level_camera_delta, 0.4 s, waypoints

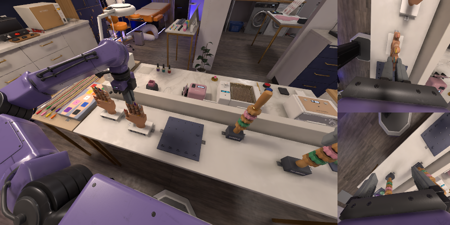R 373 222 75, 0 100 0, -65 0 76, 94. L -179 377 395, 0 100 0, 30 0 96, 12. Base. Camera 617, 0 76 65, 100 0 0

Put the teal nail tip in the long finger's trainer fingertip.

R500500500499499500500 L500486500500498500500 B500500501
